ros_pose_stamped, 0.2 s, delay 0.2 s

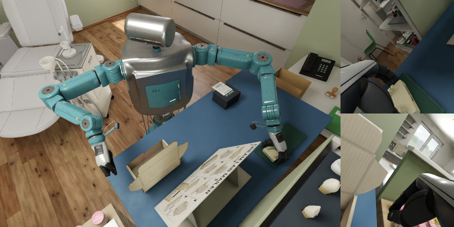R 562 -301 141, 34 16 -93, 94 -6 34, 0, tips 14 39 124, 18 50 125, 6 43 73. L 613 422 25, 0 0 -100, -97 -24 0, 83, tips 15 2 124, 21 -96 125, 4 -96 125. Base. Camera 936 -109 898, -62 11 -77, 24 97 -6
right_pose: {position: {x: 0.5620, y: -0.3012, z: 0.1413}, orientation: {x: 0.703, y: 0.684, z: 0.183, w: 0.063}}
right_gripper: {position: 0.0000}
right_thumb: {thumb_x: 0.0142, thumb_y: 0.0389, thumb_z: 0.1245}
right_index: {index_x: 0.0181, index_y: 0.0502, index_z: 0.1253}
right_middle: {middle_x: 0.0060, middle_y: 0.0433, middle_z: 0.0726}
left_pose: {position: {x: 0.6133, y: 0.4216, z: 0.0246}, orientation: {x: 0.788, y: -0.616, z: -0.001, w: 0.002}}
left_gripper: {position: 0.0827}
left_thumb: {thumb_x: 0.0152, thumb_y: 0.0021, thumb_z: 0.1243}
left_index: {index_x: 0.0214, index_y: -0.0956, index_z: 0.1249}
left_middle: {middle_x: 0.0039, middle_y: -0.0956, middle_z: 0.1255}
base: {forward: 0.0000, left: 0.0000, turn_left: 0.000}

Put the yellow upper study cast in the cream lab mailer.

right_pose: {position: {x: 0.5620, y: -0.3013, z: 0.1411}, orientation: {x: 0.703, y: 0.684, z: 0.183, w: 0.063}}
right_thumb: {thumb_x: 0.0144, thumb_y: 0.0423, thumb_z: 0.1235}
right_index: {index_x: 0.0178, index_y: 0.0527, index_z: 0.1252}
right_middle: {middle_x: 0.0060, middle_y: 0.0434, middle_z: 0.0730}
left_pose: {position: {x: 0.6134, y: 0.4216, z: 0.0216}, orientation: {x: 0.787, y: -0.616, z: -0.001, w: 0.001}}
left_gripper: {position: 0.0733}
left_thumb: {thumb_x: 0.0152, thumb_y: -0.0049, thumb_z: 0.1243}
left_index: {index_x: 0.0214, index_y: -0.0876, index_z: 0.1249}
left_middle: {middle_x: 0.0039, middle_y: -0.0893, middle_z: 0.1254}
